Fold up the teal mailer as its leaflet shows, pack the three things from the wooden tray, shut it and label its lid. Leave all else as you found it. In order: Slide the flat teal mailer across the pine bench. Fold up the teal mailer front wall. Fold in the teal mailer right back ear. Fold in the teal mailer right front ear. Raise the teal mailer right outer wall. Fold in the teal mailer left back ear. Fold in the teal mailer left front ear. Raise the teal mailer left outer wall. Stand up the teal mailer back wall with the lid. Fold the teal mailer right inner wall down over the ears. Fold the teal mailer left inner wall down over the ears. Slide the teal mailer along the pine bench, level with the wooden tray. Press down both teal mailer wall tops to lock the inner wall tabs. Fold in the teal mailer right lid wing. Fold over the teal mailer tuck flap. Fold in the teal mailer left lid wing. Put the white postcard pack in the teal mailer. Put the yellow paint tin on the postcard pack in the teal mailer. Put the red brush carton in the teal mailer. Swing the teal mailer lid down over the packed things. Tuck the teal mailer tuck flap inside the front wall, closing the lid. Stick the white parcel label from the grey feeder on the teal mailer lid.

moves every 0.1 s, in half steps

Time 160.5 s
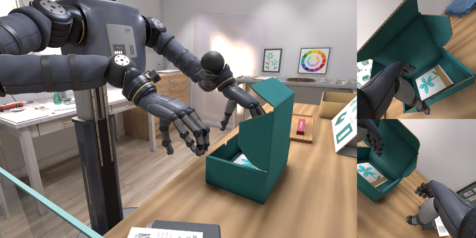C517 R501549358523597489587474458067t515506625i521588626m504588625r488588622l473590609e395505340 L543554403504600497419505559096t515515622i521393624m504392624r488391621l473400604e529531495

L504484598e514502585
L532494595l499496498e514494593
L551500593l499497498e511486599
L558502595e508480599
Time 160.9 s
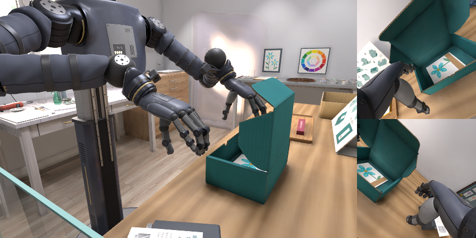C517 R501549358523597489587474458067t515506625i521588626m504588625r488588622l473590609e395504340 L550553424503600497419504559096t515514622i521393624m504392624r488391621l472396602e532530515

L558502595e504476600
L558500592l500497498e500470596
L564504586
L571510582
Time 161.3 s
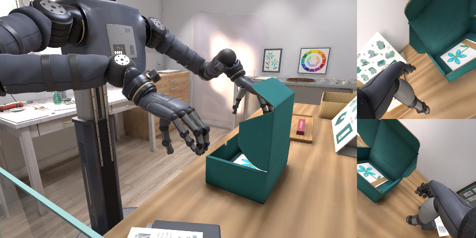C517 R501549359523597489587474458067t515506625i521588626m504588625r488588622l473590609e395505340 L564553444503600497419504559096t515514622i521393624m504392624r488391621l473395602e532524536

L578514575l499498499
L581516572
L582518571500498500500
L582516571
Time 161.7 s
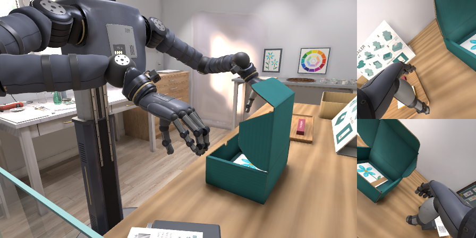C517 R501549359523597489587474458067t515506625i521588626m504588625r488588622l473590609e395505340 L582557459503600498419504559096t515514622i521393624m504392624r488391621l472394601e531517549

L579516571
L581516572
L582518571
L576516565
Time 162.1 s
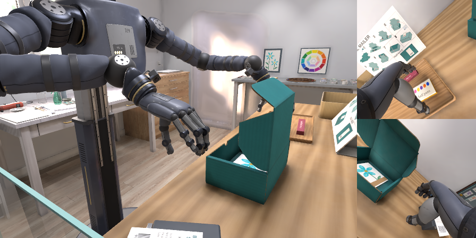C517 R501549359523597489587474458067t515506625i521588626m504588625r488588622l473590609e395505340 L599561475503600498419504559096t515514622i521393624m504392624r488391621l472394601e530512554

L547508541
hold
hold
hold
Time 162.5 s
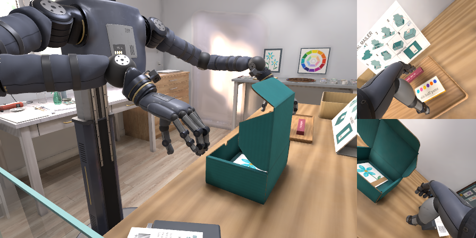C517 R501549359523597489587474458067t515506625i521588626m504588625r488588622l473590609e395505340 L603561478503600497419504558096t515514622i521393624m504392624r488391621l472394601e530512555

hold
L500502500
L500510500t500492503i500509502m500508501r500508501l500507504e503496500
L499526499t500489503i500512502m500512501r500512501l501510506
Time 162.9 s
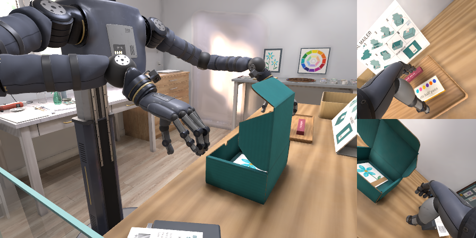C517 R501549359523597489587474458067t515506625i521588626m504588625r488588622l473590609e395505340 L603563478503600498419504558096t515511623i520398625m504396625r488396621l472397603e530511555

L499536499t500489502r500512501
L499542499t500490500i501504500m500511500r500510500l500508504
L500542500t500497500i501504500m500505500r500505500l500504502
L500542500t500497500i500504500m500505500r500504500
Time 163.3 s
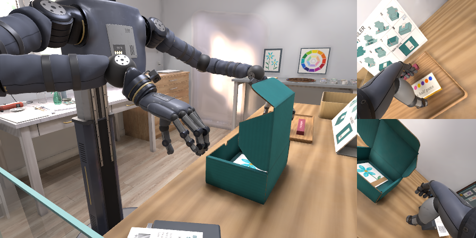C517 R501549359523597489587474458067t515506625i521588626m504588625r488588622l473590609e395505340 L603572478503600498419504558078t515500625i521407626m504408625r488407622l472407608e529514553

L500542500t500499500i500499500m500501500
L499542499t500494500i499500500m500501500
L499532499t500498500i500502500
L499514501t500497500i500502500m500502500
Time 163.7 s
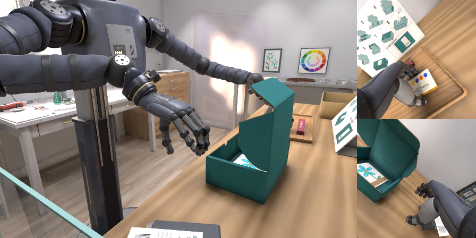C517 R501549359523597489587474458067t515506625i521588626m504588625r488588622l473590609e395505340 L603579478503600498419504558073t515497625i521408626m504409625r488409622l473408608e529518551

Lt500491500i500506500m500504500
Lt500486500i500507500m500505500
Lt500502500i500500499m500499500
Lt500497500i500504500m500505500r500505500l500505501
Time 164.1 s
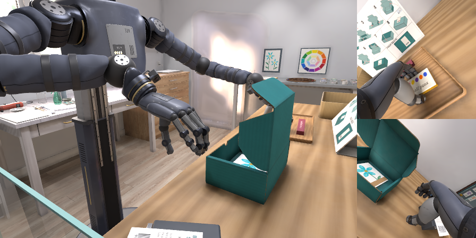C517 R501549359523597489587474458067t515506625i521588626m504588625r488588622l473590609e395505340 L603579478503600498419504558063t515491625i521412625m504412625r488409622l473408608e528518551

Lt500503500i500505500m500505500
Lt500502499i500506500m500505500r500505500l499504500
Li500505500m500505500r500505500l499500499
Lt500502500i500505500m500505500r500505500l499498499
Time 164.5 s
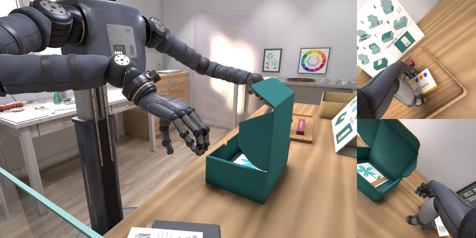C517 R501549359523597489587474458067t515506625i521588626m504588625r488588622l473590609e395505340 L603580478503600498419504558058t515492624i521419625m504419625r488416622l473417611e528518551

L500502500i500505500m500505500r500505500l499497498
Li500505500m500505500r500505500
L500502500t500499500i501500500m499500500r500506500l499497498
Lt500492500i500502500m500500499r500507500l499506498
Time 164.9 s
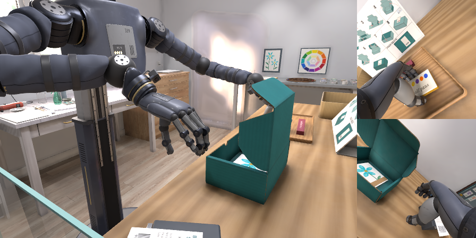C517 R501549359523597489587474458067t515506625i521588626m504588625r488588622l473590609e395505340 L603579478503600498419504558056t515493624i521422626m504422625r488422622l473418611e529518551

Lt501485499i500504499m500501499l499507498
Lt501481499i500508499m500504499r500503499
Lr500503499
L501490499t500482499i500509499m500505500l500501500
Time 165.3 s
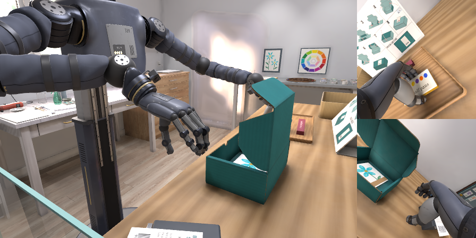C517 R501549359523597489587474458067t515506625i521588626m504588625r488588622l473590609e395505340 L603579478503600498419503559053t516491625i521423625m504422625r487423622l473425609e529518551

L501472499
L503444500
L501418501
L496404499
